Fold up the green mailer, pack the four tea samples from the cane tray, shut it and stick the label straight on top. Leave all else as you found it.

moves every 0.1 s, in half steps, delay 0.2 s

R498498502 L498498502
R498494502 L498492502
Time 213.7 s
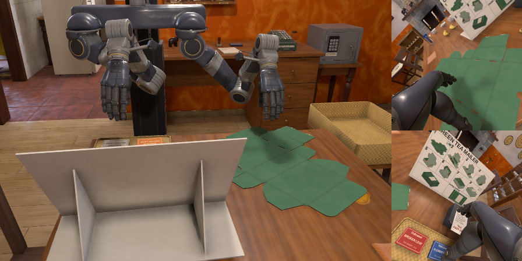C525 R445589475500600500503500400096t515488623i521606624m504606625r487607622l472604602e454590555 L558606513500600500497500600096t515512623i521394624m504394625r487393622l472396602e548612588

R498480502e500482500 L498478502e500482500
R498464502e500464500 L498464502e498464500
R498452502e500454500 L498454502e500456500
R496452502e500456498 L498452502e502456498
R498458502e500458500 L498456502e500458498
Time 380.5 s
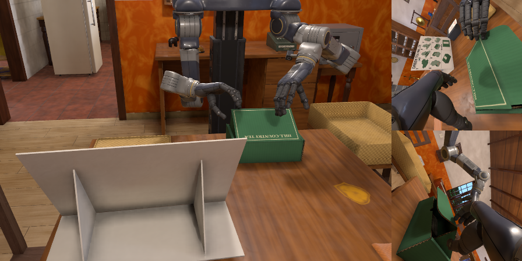C525 R528604508553564444581443513045t515517625i521576625m504577625r488578622l472579609e494622594 L573594485519594471590496544096t515509624i521398626m504398626r488398622l473401605e640572561

R500514506 L482524489507486468500
R500514506i500497500 L484524489507486468500
R500514506 L484526489509486468500
R500514504i500498500 L484528489509486468500
R500514504 L484526489509486470500
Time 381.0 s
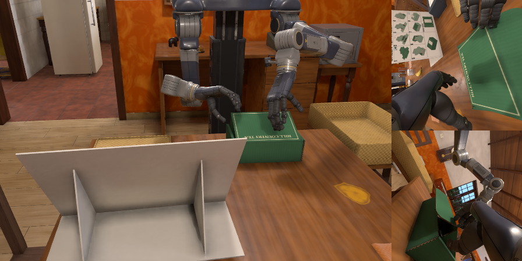C525 R527608510553564444581443513045t515517625i521576625m504577625r488578622l472579609e493622597 L570601482550585484577465554096t515509624i521398626m504398626r488398622l473401605e626562550

R500512504 L486524490507488474500
R500508504i500499500 L490516494503492482500e452488488
R500506504500500500500 L494508498502496490500e468490491
hold
L500500502500500498500
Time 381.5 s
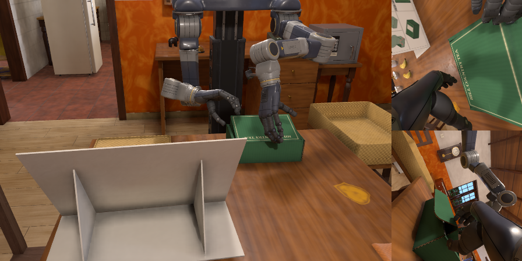C525 R527611510553564444581443513045t515517625i521577625m504577625r488578622l472579609e493622600 L567606480570571496559445559096t515509624i521398626m504398626r488398622l473401605e608558543

L502500502
hold
Ri500499500
hold
L502498502
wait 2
R500494496500498500500 L500502504
R498488492500496500500 L498506506500498500500
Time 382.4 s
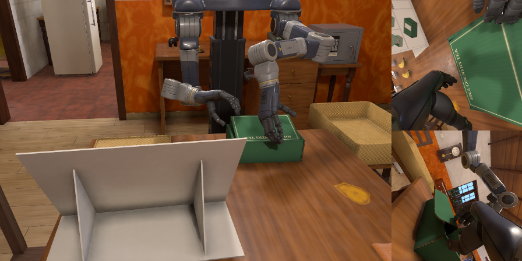C525 R527612510554564444581443513045t515517625i521577625m504577625r488578622l472579609e493622600 L567607480571570497558444558096t515509624i521398626m504398626r488398622l473401605e606557543

R491480482500494500500 L498514508500494500500
R489472476500492500500i500500499 L496518510500492500500
R487466476500492500500 L496518512500492498500
R483460483 L496514512
R474460501506508504500i500499500 L496510512502498500500
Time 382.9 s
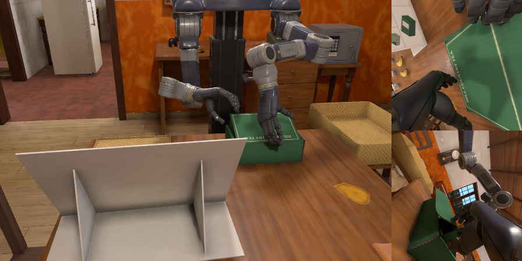C525 R526607507556563447580442516045t515517625i521577625m504577625r488578622l472579609e494621592 L566610481571570499556444561096t515509624i521398626m504398626r488398622l473401605e606559543

R465466521510518506500 L500508512i502499500
R459470535514524504500i500500501 L500506510
R461476541518528503500t500504500i500497501m500496500r500495500l500495500
R473480541520530503500t500505500i500490500m500495500l500494500 Li504499500
R489484538520530503500t500505500i500495500m500495500r500494499l500494500
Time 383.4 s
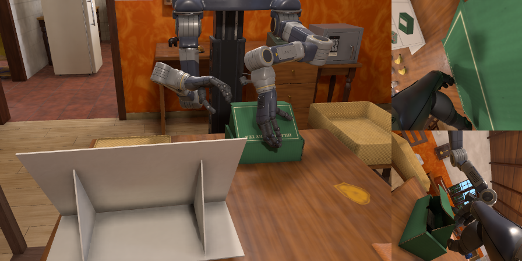C525 R517598508549569447583444504045t515517625i521577625m504577625r488578622l472579609e493620587 L566611483571570501554444562096t515509624i518398625m504398626r488398622l473401605e606560543

R505486534520530503500t500505500i500494500m500495500r500494499l500495500 Li505499500
R515486532522530501500t500505500m500495500l500496500 Li505499500
R517488529522530499500t500501500i500499500m500499500 Li506499500
R515490530522530499500t501506498i500496499m500498499
R515488530522530501500t500502500i500499500m500499500 Li505498499
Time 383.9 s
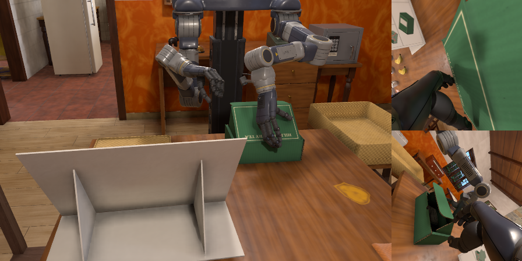C525 R514594518532580450580449469030t515524625i521568626m504569625r488569621l472571609e493622596 L566611483571570501554444563096t515509624i520399626m504398626r488398622l473401605e606560543

R517488529522530501500
R519488529522528499500i500502500
R521490529522528499500i500501500
R529494527522530499500 Li502495498
R537496527522530497500 Li502495497
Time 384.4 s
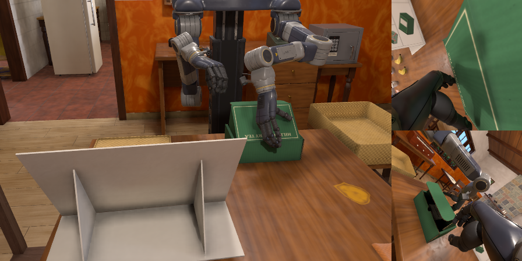C525 R518592526519590461567459438025t515526625i521567625m504568625r488568621l472570609e493622598 L565611483571570501555444562095t515509624i522401626m504398626r488398622l473401605e606560543

R547498524522530495500 Li502494497
R553498522522530495500 Li502493496
R557500522522530493500 Li502491496
R561502520520530493500 Li501493496
R569502518518528493500 Li500496498
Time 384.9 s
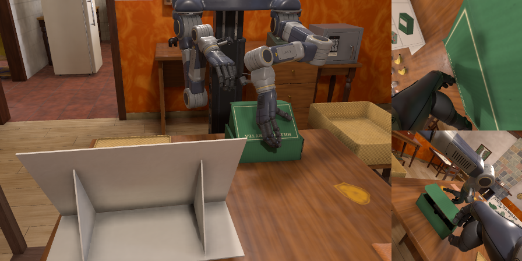C525 R529591534512596476544473414026t515526625i521567625m504567625r488568621l472570609e499620590 L566611483571570501554444562096t515509624i522398626m504398626r488398622l473400605e606560543

R577504516518524491500 Li498504502
R584506513516522487500 Li498506503
R590508509514520486500 Li498506503
R594508505512518486500
R592506503510514486500
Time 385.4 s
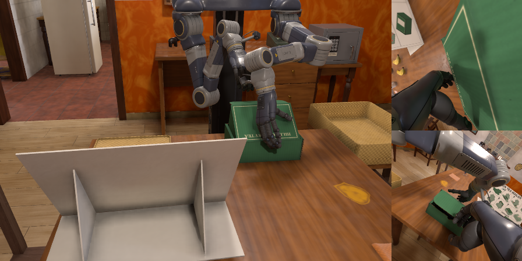C525 R549592539516598490519487403026t515526625i521567625m504567625r488568621l472570609e510617584 L566612483571570502554443562096t515509624i522395624m504398626r488398622l473400605e605560543

R570504504506510490500 Li500502501
R542504503502506492500
R518502501502504496500
R504500502
hold
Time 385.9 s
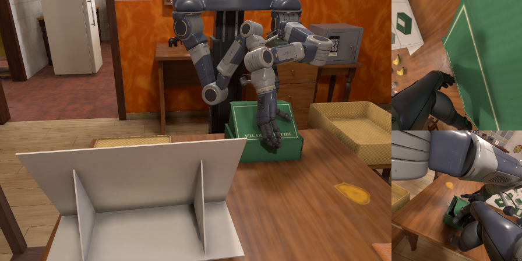C525 R570594540525597495506493400026t515526625i521567625m504567625r488568621l472570609e519613583 L566612483571570502554443562096t515509624i521398625m504398626r488398622l473400605e605560543

hold
R494510500500496500500 L500500504500502500500t500497501i500499500r500501500l500499500
R490524498500494500500 L498500506502504500500t500492502i500501500m500501500
R488534492500494498500 L498498506502506498500t500488502i500503501m500503500r500501500
R488538488500494498500 L498498506502506498500t500485502i500505501m500504500
